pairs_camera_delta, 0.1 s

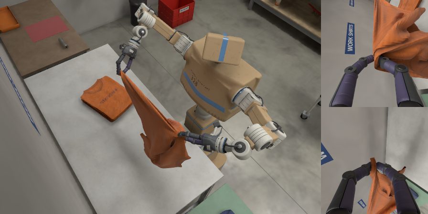R -217 -188 1367, -46 89 6, 56 23 80, 0, tips 0 -7 147, 0 9 148. L 86 115 1023, -85 -15 50, 39 46 80, 0, tips 0 9 147, 0 -7 148. Base. Camera 1558, 3 -58 -82

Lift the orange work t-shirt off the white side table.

R: position x=-4 y=-4 z=+3 rotation rx=+0.0 ry=+0.0 rz=+0.1 thumb thumb_x=+0 thumb_y=+35 thumb_z=-25 index index_x=+0 index_y=-48 index_z=-39 | L: position x=+1 y=+0 z=-1 rotation rx=+0.1 ry=-0.1 rz=+0.0 thumb thumb_x=+0 thumb_y=-34 thumb_z=-23 index index_x=+0 index_y=+48 index_z=-40
